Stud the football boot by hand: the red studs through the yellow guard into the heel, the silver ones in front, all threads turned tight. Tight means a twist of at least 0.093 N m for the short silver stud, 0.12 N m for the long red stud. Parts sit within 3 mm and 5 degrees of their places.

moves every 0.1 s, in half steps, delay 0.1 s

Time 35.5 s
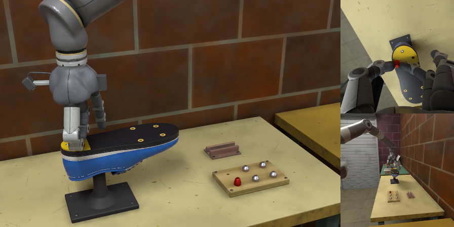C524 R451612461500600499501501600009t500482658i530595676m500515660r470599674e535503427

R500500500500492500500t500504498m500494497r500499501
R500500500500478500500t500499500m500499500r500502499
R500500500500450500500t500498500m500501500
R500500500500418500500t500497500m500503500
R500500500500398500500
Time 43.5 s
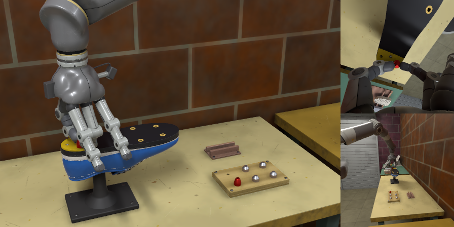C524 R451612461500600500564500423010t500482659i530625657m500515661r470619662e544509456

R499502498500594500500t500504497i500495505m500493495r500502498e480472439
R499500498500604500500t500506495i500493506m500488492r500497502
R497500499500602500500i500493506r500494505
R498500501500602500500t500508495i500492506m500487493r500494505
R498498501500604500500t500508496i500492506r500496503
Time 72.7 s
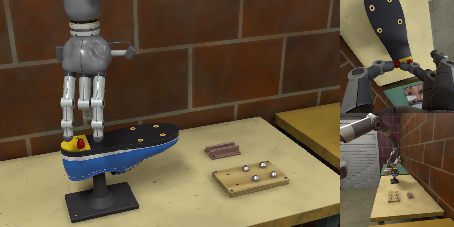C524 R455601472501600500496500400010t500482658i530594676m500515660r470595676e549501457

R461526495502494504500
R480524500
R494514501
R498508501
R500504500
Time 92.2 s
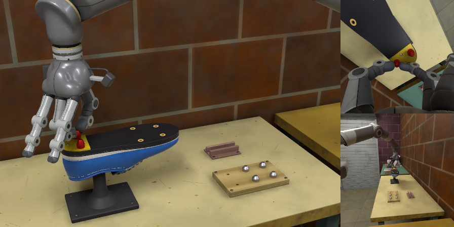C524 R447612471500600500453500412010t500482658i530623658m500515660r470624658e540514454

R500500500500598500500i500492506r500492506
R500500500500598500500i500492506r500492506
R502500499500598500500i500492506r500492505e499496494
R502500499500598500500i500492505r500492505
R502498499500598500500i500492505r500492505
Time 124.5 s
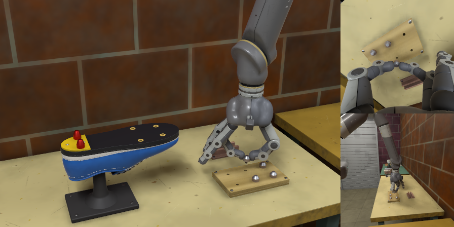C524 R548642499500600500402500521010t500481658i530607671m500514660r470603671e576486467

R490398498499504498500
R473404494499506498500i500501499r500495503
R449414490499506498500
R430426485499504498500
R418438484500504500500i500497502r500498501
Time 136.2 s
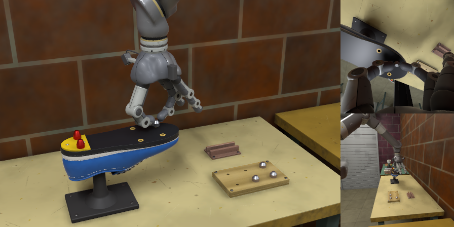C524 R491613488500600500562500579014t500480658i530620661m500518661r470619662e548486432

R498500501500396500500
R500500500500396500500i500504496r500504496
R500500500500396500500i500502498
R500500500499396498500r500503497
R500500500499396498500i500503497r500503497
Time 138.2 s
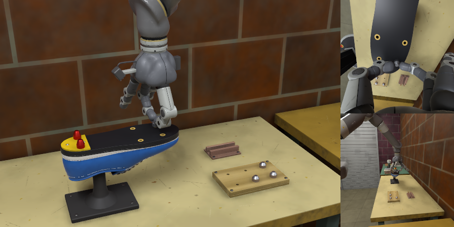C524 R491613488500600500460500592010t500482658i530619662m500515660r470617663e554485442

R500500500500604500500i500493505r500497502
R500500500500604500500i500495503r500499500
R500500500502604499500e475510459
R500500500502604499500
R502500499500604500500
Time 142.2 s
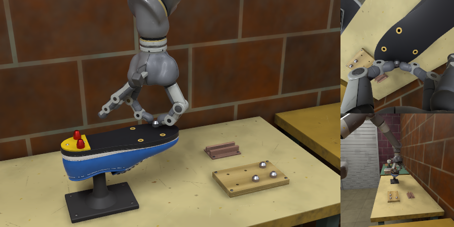C524 R490613488500600500409500542010t500482659i530625657m500515661r470625657e558484448

R500502500500602500500t500503497i500497503m500494496r500497502
R500502500500606500500t500505496i500493506m500490494r500493506
R502500499500606500500t500507495i500493506m500488492r500493506
R502500499500604500500i500492506m500488493r500492506
R502500499500604500500t500508496i500492506m500487493r500492506
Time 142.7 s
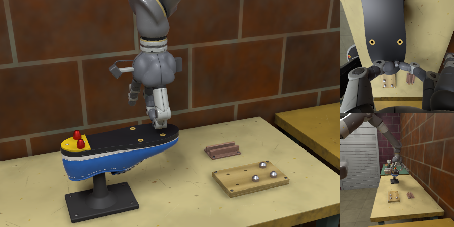C524 R491613488500600500480500598010t500482658i530619661m500515661r470619661e553485440

R502500499500606500500i500492506r500492506
R502500499500604500500i500492505r500492505
R502500499500604500500i500492505r500492505
R502500499501604497500i500492505r500492505
R499500498501604497500i500492505r500492505
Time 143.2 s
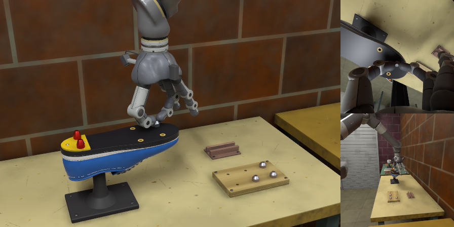C524 R491613488499600500573501569010t500482659i530608670m500515661r470607670e548487431

R499500498500604500500i500492505r500492504
R501500497500606500500
R499502498500604500500
R499502498500596500500i500499500r500497501
R500500500500560500500
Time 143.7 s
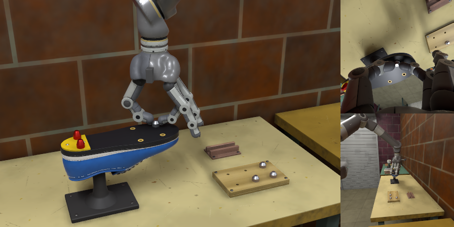C524 R491613488500600500597500475010t500482659i530598676m500515661r470597675e541492421

hold
Ri500498500
hold
Rt500506497m500490495
R500500500500492500500t500502499i500501500m500496498
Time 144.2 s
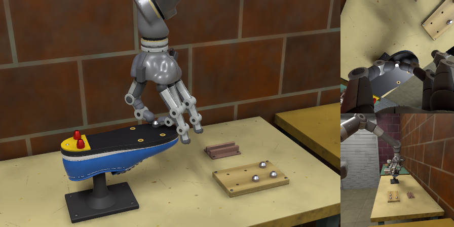C524 R491613488500600500587500450010t500482659i530596676m500515661r470595676e539493418

R500500500500478500500t500499500i500502500m500501500
R500500500500444500500t500498500m500502500
R500500500502412499500t500497500m500503500
R501500502500398500500t500498500i500502499m500503500r500502499
R501500502500396500500i500514492r500515492
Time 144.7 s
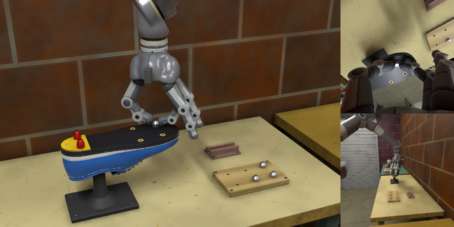C524 R491614488500600500599500489013t500481659i530598675m500516661r470595676e542491422

R501500502500396500500t500500499i500520487r500517491
R500498500500394500500t500501499i500520486m500500499r500516490
R500500500500394500500i500514490r500515489
R500500500500396500500i500509493r500513490
R500500500500396500500i500505496
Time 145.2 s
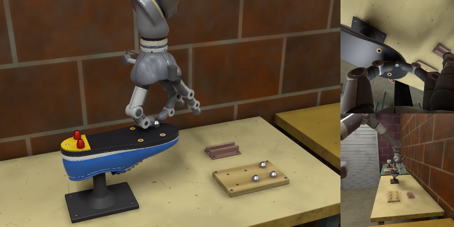C524 R491614488500600500562500579015t500480658i530619661m500518660r470614665e548487432

R500500500498396501500r500505496
R500498500498396501500i500501499
R500498500500396500500
R500500500500396500500
R500500500500396500500
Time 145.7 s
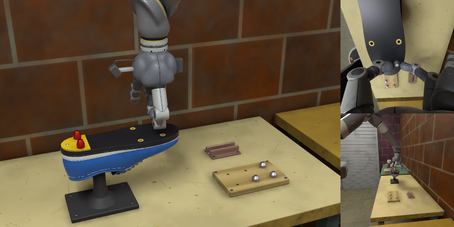C524 R491613488500600500466500594014t500480658i530624658m500518660r470624657e554484441

R500500500500396500500
R500500500500402500500
R500500500500440500500
hold
hold
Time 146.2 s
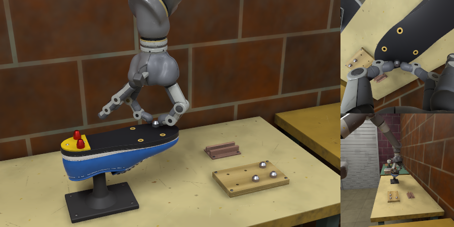C524 R491613488500600500406500535014t500480658i530624657m500518660r470624657e559484448

hold
R500500500500508500500t500505500m500495500
R500500500500522500500
R500500500500556500500m500495500
R500500500500588500500t500500499m500498499
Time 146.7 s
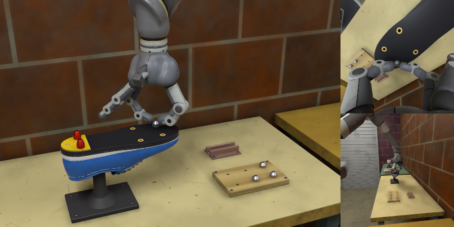C524 R491613488500600500409500541010t500482658i530624657m500515661r470624657e558484448

R500502500500604500500t500503497i500496503m500493496r500496503
R500502500500606500500t500506496i500493506m500489494r500493506
R500500500500604500500t500507496i500492506m500488493r500492506
R500500500500604500500t500508496i500492506r500492506
R502500499500604500500i500492506r500492506
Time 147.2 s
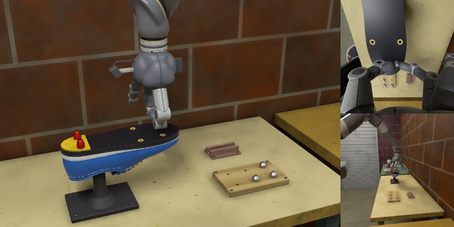C524 R491613488500600500480500598010t500482658i530618662m500515660r470618662e553485440

R502500499500604500500i500492505r500492505
R502500499500604500500i500492505r500492505
R502500499500604500500i500492505r500492505
R502500499500604500500i500492505m500487493r500492505e472516458
R502500499499606498500i500492505r500492505
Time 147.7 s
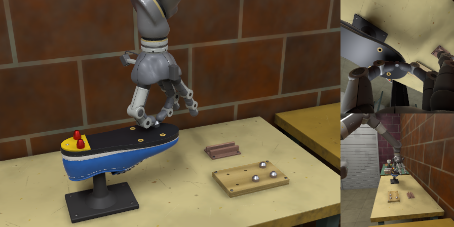C524 R491613488499600500572501569010t500482658i530607670m500515660r470607670e548487431

R501500497501606497500i500492504r500492504
R501502497502604499500
R501502497500604500500
R501502497500598500500i500497501r500497501
R499500498500560500500
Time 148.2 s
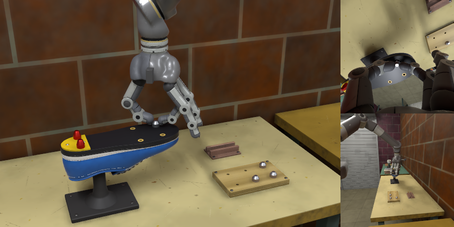C524 R491614488500600500597500475010t500482658i530597675m500515661r470597675e540492420

hold
hold
hold
R500500500500492500500t500504498m500493497
R500500500500478500500t500499500m500499500
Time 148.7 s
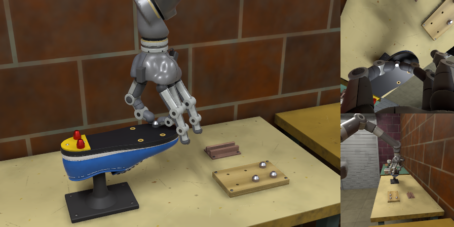C524 R491613488500600500587500450010t500482658i530594676m500515661r470594676e539494417

R500502500499444498500t500498500m500502500
R500502500500410500500t500497500m500503500
R501500502500396500500t500498500
R503498501500396500500
R501498502500396500500i500514493r500514493
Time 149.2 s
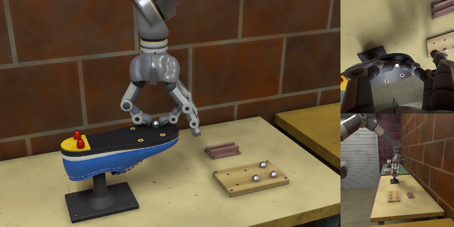C524 R491614488500600500600500509014t500480658i530594676m500517661r470594676e542491423

R498500501500394500500i500517491r500517491
R500500500500394500500t500501499i500517490m500500499r500517490
R501498502500396500500t500501500i500516489r500516489
R500498500498396501500i500514490r500513490
R498500501498396501500i500510492r500510492
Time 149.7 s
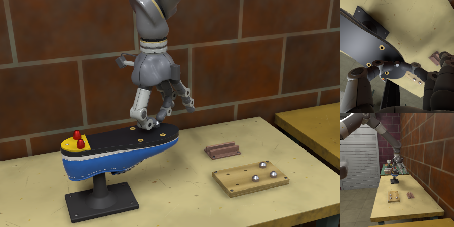C524 R491614488500600500545499589014t500480658i530614666m500518660r470614665e549486433

R498500501500396500500i500505495r500506495
R500500500500396500500
R502500499500396500500i500502498
R500500500500396500500
R500500500500396500500
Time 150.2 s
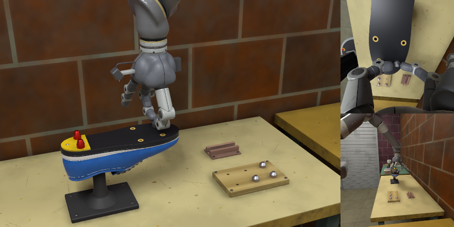C524 R490614488500600500448500585014t500481658i530624657m500518660r470625657e554485442

R500500500500402500500
R500500500500440500500
hold
R500500500499498498500
hold
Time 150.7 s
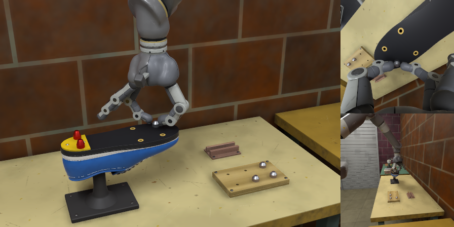C524 R490614488500600500406500534014t500481658i530625656m500518660r470625657e558484448

hold
R502500499500510500500t500504500m500496500
R502500499500522500500t500505500m500495500
R502500499500556500500
R500500500500590500500t500500499m500499499
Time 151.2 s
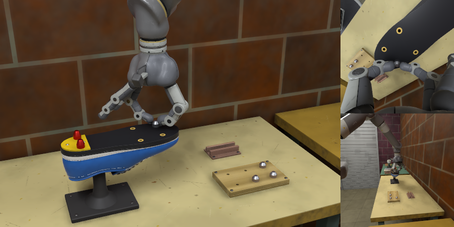C524 R490614488500600500408500539011t500482658i530625656m500516660r470625657e557485447

R500500500500602500500t500502498i500497503m500495497r500497502
R500500500501604502500t500505496i500494505m500490494r500493506
R501500502501604502500t500507496i500493506m500488494r500493506
R503500501500606500500i500492506r500492506
R502500499500606500500i500492506r500492506
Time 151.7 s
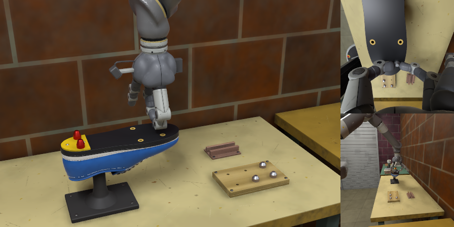C524 R491614488500600500480500598010t500482658i530620661m500515660r470619661e553485440

R502500499500604500500i500492506r500492506
R502500499500604500500i500492505r500492505
R502500499500604500500i500492505r500492505
R500500500500604500500t500508495i500492505r500492505
R500500500499606498500i500492505r500492505
